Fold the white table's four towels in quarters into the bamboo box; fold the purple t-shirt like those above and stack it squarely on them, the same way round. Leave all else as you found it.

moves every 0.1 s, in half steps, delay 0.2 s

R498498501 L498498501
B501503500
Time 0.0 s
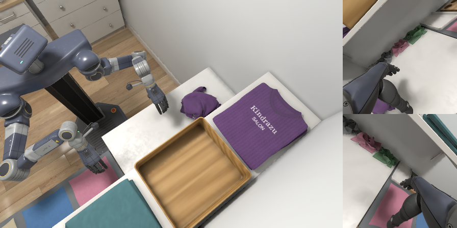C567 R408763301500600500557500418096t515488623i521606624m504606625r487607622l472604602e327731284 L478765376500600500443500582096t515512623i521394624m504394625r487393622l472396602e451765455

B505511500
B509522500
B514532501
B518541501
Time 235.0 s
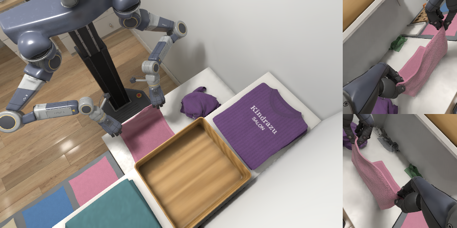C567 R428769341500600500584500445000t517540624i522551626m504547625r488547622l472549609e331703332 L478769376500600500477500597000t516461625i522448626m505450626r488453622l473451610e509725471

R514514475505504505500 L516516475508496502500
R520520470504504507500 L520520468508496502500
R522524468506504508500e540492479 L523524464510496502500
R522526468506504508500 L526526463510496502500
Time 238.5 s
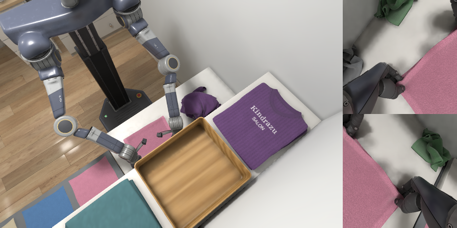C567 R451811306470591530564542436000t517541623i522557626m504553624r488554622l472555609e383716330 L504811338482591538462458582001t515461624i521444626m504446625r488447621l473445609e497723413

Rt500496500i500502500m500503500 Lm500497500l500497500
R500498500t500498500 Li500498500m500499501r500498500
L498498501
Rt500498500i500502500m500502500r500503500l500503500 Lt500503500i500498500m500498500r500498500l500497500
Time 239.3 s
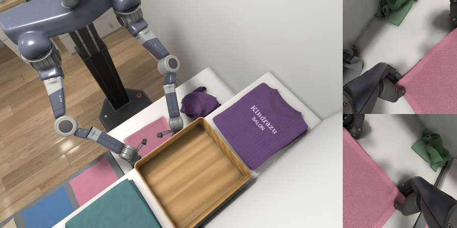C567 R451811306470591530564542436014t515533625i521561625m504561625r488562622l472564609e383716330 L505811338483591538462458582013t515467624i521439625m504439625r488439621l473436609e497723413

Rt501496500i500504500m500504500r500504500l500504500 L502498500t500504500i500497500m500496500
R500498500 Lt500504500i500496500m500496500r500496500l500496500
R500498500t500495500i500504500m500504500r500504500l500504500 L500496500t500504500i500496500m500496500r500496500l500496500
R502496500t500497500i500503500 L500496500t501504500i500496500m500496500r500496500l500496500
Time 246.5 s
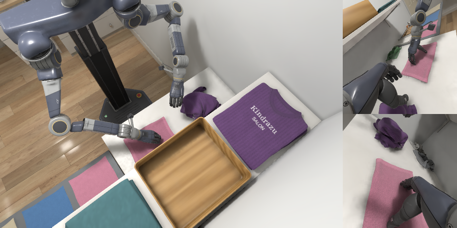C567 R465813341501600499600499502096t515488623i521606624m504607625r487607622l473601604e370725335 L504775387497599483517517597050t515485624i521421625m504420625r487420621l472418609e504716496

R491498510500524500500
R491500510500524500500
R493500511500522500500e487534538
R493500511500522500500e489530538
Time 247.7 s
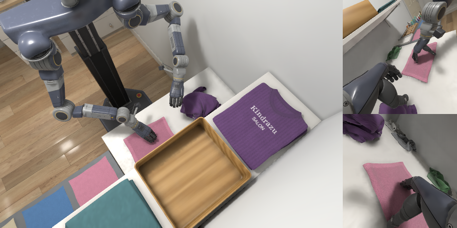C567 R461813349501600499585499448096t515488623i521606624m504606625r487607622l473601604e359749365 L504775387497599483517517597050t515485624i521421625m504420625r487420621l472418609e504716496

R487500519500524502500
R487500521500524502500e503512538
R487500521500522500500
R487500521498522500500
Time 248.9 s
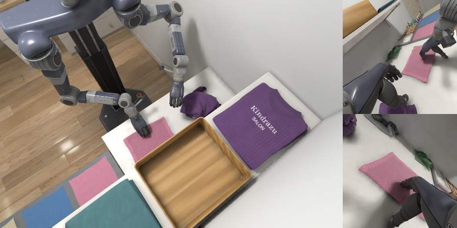C567 R455813360501600499558499418096t515488623i521606624m504606625r487607622l473601604e360755387 L504775387497599483517517597050t515485624i521421625m504420625r487420621l472418609e504716496

hold
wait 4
R496500499
hold
hold
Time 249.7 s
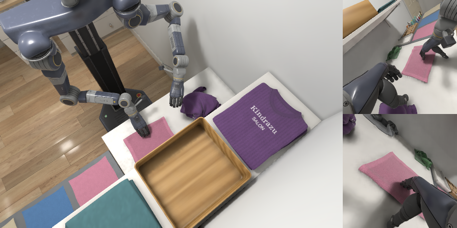C567 R455813360500600499557499418096t515488623i521606624m504606625r487607622l473601604e360755387 L504775387497599483517517597050t515485624i521421625m504420625r487420621l472418609e504716496

hold
R499496498500496500500m499500500
R499494496500490500500
R502492492500484500500
R503488488500478500500e490492458
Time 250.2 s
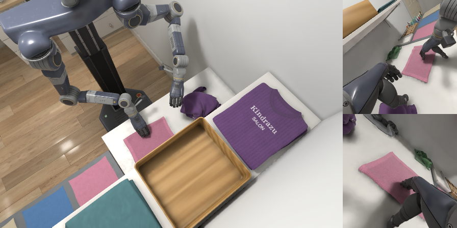C567 R455813359500600498558499419096t515488623i521606624m504606625r487607622l473601604e360755387 L504775387497599483517517597050t515485624i521421625m504420625r487420621l472418609e504716496

R506486485500470498500m501500500
R506486483500468498500
R509486482500466500500
R508486483500466500500
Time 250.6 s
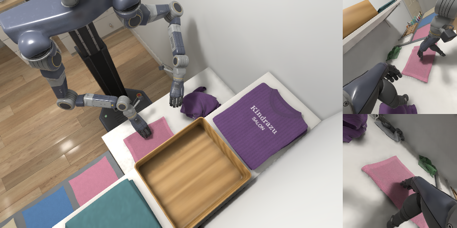C567 R456811357501600499571498430096t515488623i521606624m504606625r487607622l473601604e358753379 L504775387497599483517517597050t515485624i521421625m504420625r487420621l472418609e504716496

R508488483500466500500
R508492483502466500500
R509494482502466499500
R509496482500466498500
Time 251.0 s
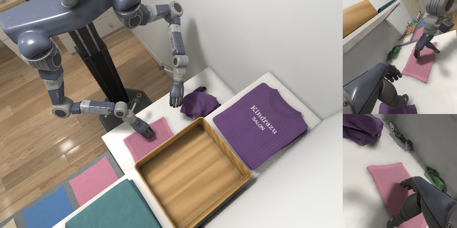C567 R459808352501600499589499454096t515488623i521606624m504606625r487607622l473601604e357747361 L504775387497599483517517597050t515485624i521421625m504420625r487420621l472418609e504716496

R509498482500466500500
R509500482500466500500
R509500480500466498500e526438426
R509500480502466499500
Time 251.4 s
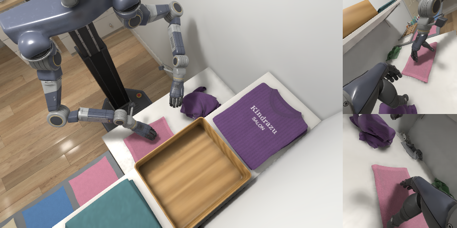C567 R461807349501600499597499475096t515488623i521606624m504606625r487607622l473601604e358740350 L504775387497599483517517597050t515485624i521421625m504420625r487420621l472418609e504716496

R510500478502466500500
R510500478500468500500
R512498478500468500500
R511500480500466500500
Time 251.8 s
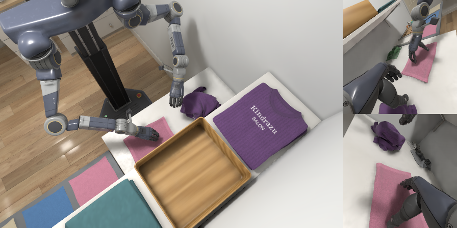C567 R464808344501600500600499502096t515488623i521606624m504606625r487607622l473601604e366726335 L504775387497599483517517597050t515485624i521421625m504420625r487420621l472418609e504716496

R508500483500466498500
R505500489502466499500
R504502493502466500500
R503504495500466500500
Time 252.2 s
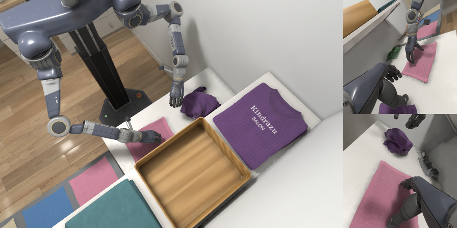C567 R467808338501600500595499530096t515488623i521606624m504606625r487607622l473601604e373723333 L504775387497599483517517597050t515485624i521421625m504420625r487420621l472418609e504716496

R501510496500474498500
R500516500500484498500
R498520501498492500500
R498518501e513504505
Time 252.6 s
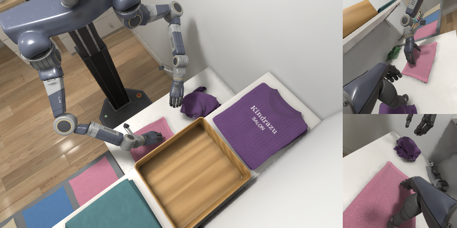C567 R468809337501600501587498549096t515488623i521606624m504606625r487607622l473601604e378725336 L504775387497599483517517597050t515485624i521421625m504420625r487420621l472418609e504716496

R496510501e508500500
hold
hold
hold
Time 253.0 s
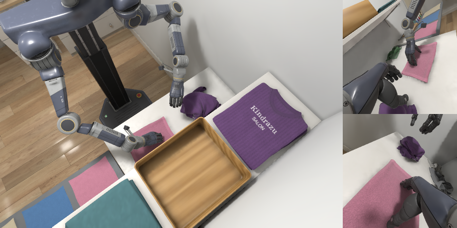C567 R468813337501600501586499552096t515488623i521606624m504606625r487607622l473601604e380726337 L504775387497599483517517597050t515485624i521421625m504420625r487420621l472418609e504716496

R498500500m499500500
R498502500
R498502501
R498502501
hold
R498502501
hold
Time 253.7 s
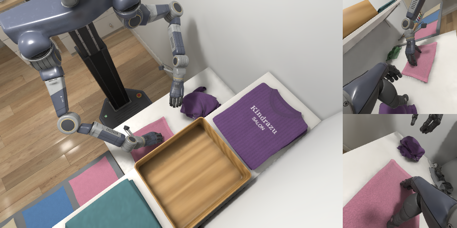C567 R468814337501600501586499552096t515488623i521606624m504606625r487607622l473601604e380727337 L504775387497599483517517597050t515485624i521421625m504420625r487420621l472418609e504716496

R498504501t501500500
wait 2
Ri499499500
hold
Rt501501501m500500501
hold
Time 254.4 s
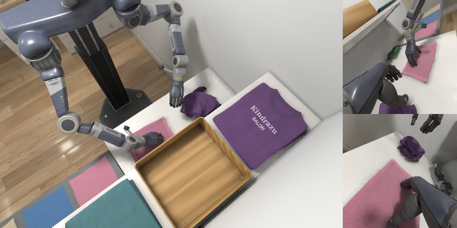C567 R468814337501600501586498552096t515487623i521606624m504606625r487607622l473601604e380727337 L504775387497599483517517597050t515485624i521421625m504420625r487420621l472418609e504716496

Rt501502501
R496502499500502500500
R496502501500504500500
R498504501500508500500i501500500
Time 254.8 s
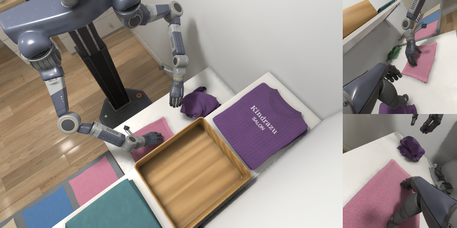C567 R468814337502600501586498551096t515488623i521606624m504606626r487607622l473601604e380727337 L504775387497599483517517597050t515485624i521421625m504420625r487420621l472418609e504716496

R497504503500514502500
R495502503500518502500
R495502503500522500500
R495504505500524500500i500499500m499499499
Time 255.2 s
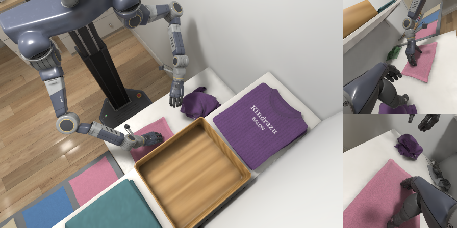C567 R468814337501600500590499544096t514488623i521606624m505607626r487607622l473601604e378727337 L504775387497599483517517597050t515485624i521421625m504420625r487420621l472418609e504716496

R494502507500524500500t502501500i500498500
R492502506500524500500i500496501
R492504506500524500500i500496501
R494504509502524500500t503501501i499495502m499499501
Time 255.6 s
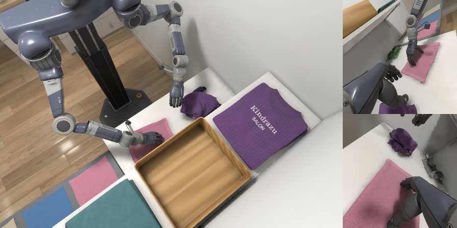C567 R467814339502600500596498527096t514488623i521604624m504607625r487607622l473601604e374726335 L504775387497599483517517597050t515485624i521421625m504420625r487420621l472418609e504716496

R491502510501524502500i499494502
R491504510500524502500i500493502
R491504510500524500500
R491504512500524500500i500494501
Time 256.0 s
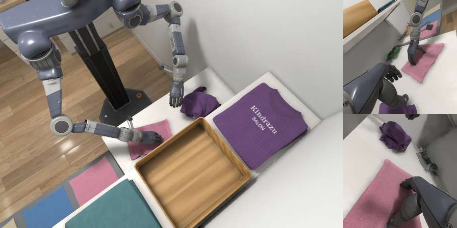C567 R466814340501600500600499510096t515488623i520600626m504607625r487607622l473602604e374722332 L504775387497599483517517597050t515485624i521421625m504420625r487420621l472418609e504716496

R489504512500524500500m499499500
R489504512502524500500
R491504512501524502500
R491504512500524502500t502500500
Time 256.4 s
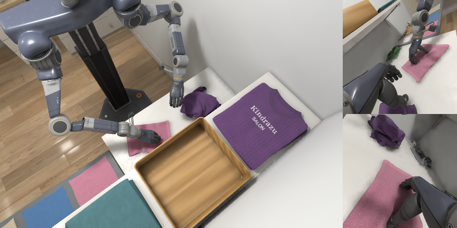C567 R465814342502600500600498495096t515488623i520597626m504606625r487607622l473602604e370725334 L504775387497599483517517597050t515485624i521421625m504420625r487420621l472418609e504716496

R489506512500526502500i501496501
R489504512500526500500
R489504512500524500500t501500500
R491506512500524502500
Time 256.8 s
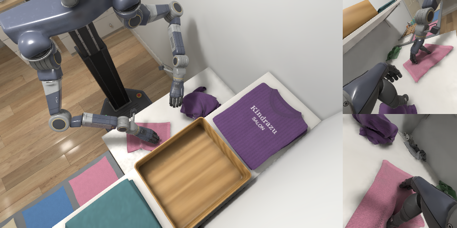C567 R464814344502600500597499477096t516488623i520597626m504606625r487607622l473602604e364736344 L504775387497599483517517597050t515485624i521421625m504420625r487420621l472418609e504716496

R490504514500524502500m500500501
R488504516500524502500t501500500
R486506515500524502500
R486506515500524502500t501500500
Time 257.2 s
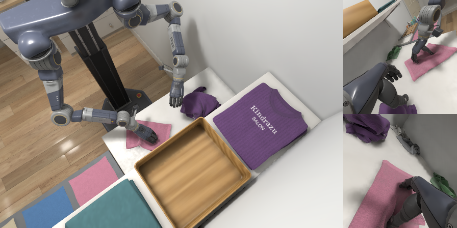C567 R462814347502600499591498458096t515488623i521596626m504606626r487607622l473602604e361745357 L504775387497599483517517597050t515485624i521421625m504420625r487420621l472418609e504716496

R486506517502526500500m499500500
R485506519502526500500t502501500
R485506519500524502500
R485506521500524502500
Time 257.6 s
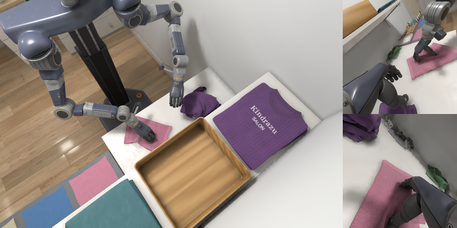C567 R460814351502600499582498442096t515489623i521596626m504607626r487607622l472602604e359750367 L504775387497599483517517597050t515485624i521421625m504420625r487420621l472418609e504716496

R484506523501524502500
R484506523501524502500i500497501
R484506523502524500500t502501500m499500500
R484506523502524500500t502502500
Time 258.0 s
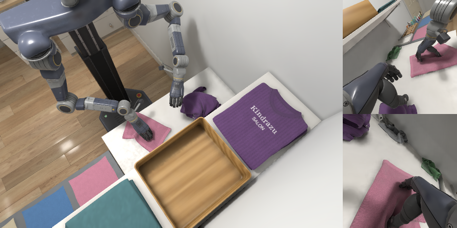C567 R458814355501600499571498429096t515490623i521597626m504607626r487607622l472602603e360753377 L504775387497599483517517597050t515485624i521421625m504420625r487420621l472418609e504716496

R485506521500520502500m499499499
R486506517501516502500t501501500i500497500
R489506512502512500500i500498500
R492506508m500499500
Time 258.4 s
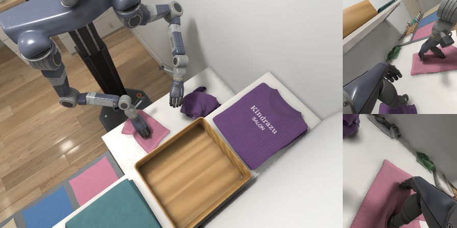C567 R456814359501600499560498420095t516492623i521597627m504607625r487607622l472602603e360755385 L504775387497599483517517597050t515485624i521421625m504420625r487420621l472418609e504716496

Rm500499501
R493504504501502502500
hold
R495506503
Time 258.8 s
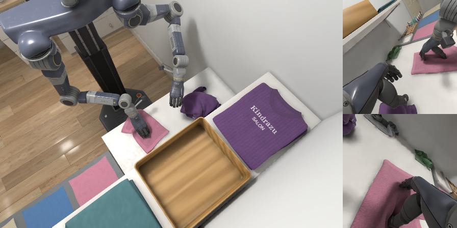C567 R455814359501600499557499418095t516493623i521598626m504607625r487607622l472602603e360755386 L504775387497599483517517597050t515485624i521421625m504420625r487420621l472418609e504716496

hold
hold
Ri499497501
Rm500498501
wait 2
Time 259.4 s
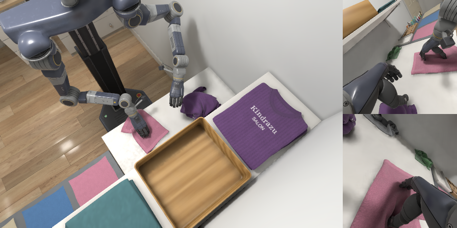C567 R455814359501600499557499418095t516493623i521597626m504607625r487607622l472603603e360755386 L504775387497599483517517597050t515485624i521421625m504420625r487420621l472418609e504716496

Ri500498500
Ri500499500
hold
Ri500499500
hold
Rt501503501i500496501m500494500r500496500l500499501
R496498501t501500500i500498501m500497500r500499500l500501499 L497496497
R496488501t501503500i500495501m500494499r500497500l500499501 L496494493m500501500
R496470501t501501500i500498500m500498500r500501500l500501500 L495488486
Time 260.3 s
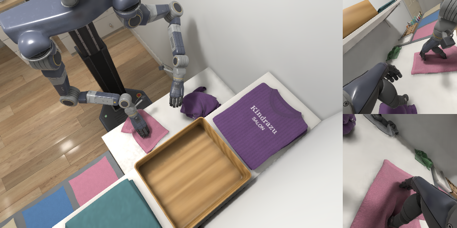C567 R455814359501600499557499418093t516493623i521597626m504605625r487605622l472603603e360755386 L504775387497599483517517597050t515485624i521421625m504420625r487420621l472418609e504716496

R496452499t499502502i500497501m500496500r500496500l500497502e496500499 L492484482t500498500i500502500m500502500r500502500l500502500
R498438493499494498500t499499501i500504499m500499500e494498490 L490482475500494500500t500495500m500501500
R497432489499488498500t499504500i500503498m500497500r500499500 L487482468502488500500t500498500m500502500l500501500
R492432482499484498500i500504498m500496500r500496500l500497502 L486482466502486500500t500496500i500502500r500502500l500502500
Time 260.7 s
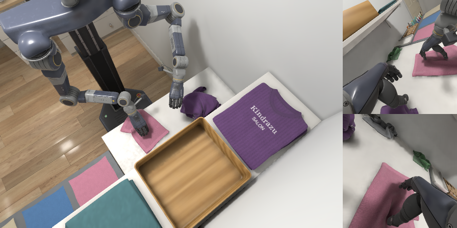C567 R455804359501600499559498419089t516494625i521595627m504600625r487602622l472600604e360755386 L503772382497599483516517597047t515484624i521422625m504422625r487421621l472420609e507716492

R489432477497482497500t499504500i500501498m500495500r500493500l500496502 L487484468504484499500t500499500m500502500l500501500
R489434469497484497500t499504500i500498499m500495500r500491500 L489484469504484499500t500498500r500503500l500503500
R487436462499484498500t500506500i500494500m500495500l500496502 L487484468502484500500t501491499i500505499m500503499r500504500l500504500
R486438455499482498500i500495500m500495500r500496500l500496502 L487486468502486500500t500501500i500501500m500501500
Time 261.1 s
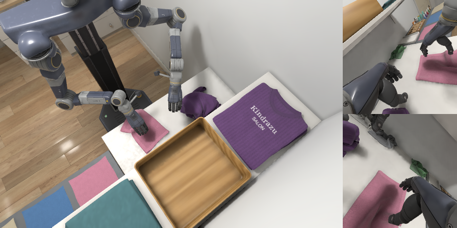C567 R454789353503600497568496427081t515499624i521596625m504595625r487595622l472597606e356753378 L501768375499599486504514599042t515481624i521424625m504424625r488424622l472421609e509719485

R484440447499484498500t500505500i500493500m500495500r500494500l500494502 L487488468504486499500t500495500i500503500m500502500r500504500l500504500
R480444439499484498500t500505500m500495500r500496500 L488488466504484499500t499501501i500500501r500502500l500501500
R479446433499484498500t500505500i500493500m500495500r500494500l500495501 L488490466502484499500t500499500i500501500r500503500l500503500
R479452433497486497500t500504500m500495500l500493501e478468439 L489494470502486499500t500493498i500505499m500503499l500502500
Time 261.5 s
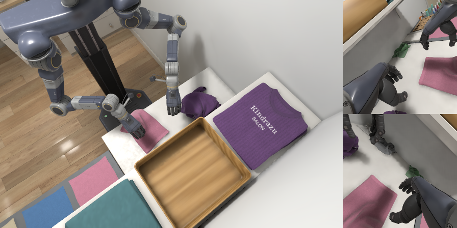C567 R452777343505600497576494435069t515505624i521589625m504589625r487589622l472591609e354750370 L499766368500599488494512599036t515477624i521427625m504426625r488428622l472426609e509723479

R482460440497486497500t500504500i500495500m500495500r500496500l500494500e478468447 L490494475502488500500t500499500i500504500m500504500
R485470453499490498500t500504500i500495500m500495500r500495500l500495500 L492496482502492500500t500496500i500502500m500501500
R491482471t500504500m500496500 L497498489502496499500t500503501m500500501
R495492488500498500500t500504500m500499500 Lt500497500i500502500m500501500
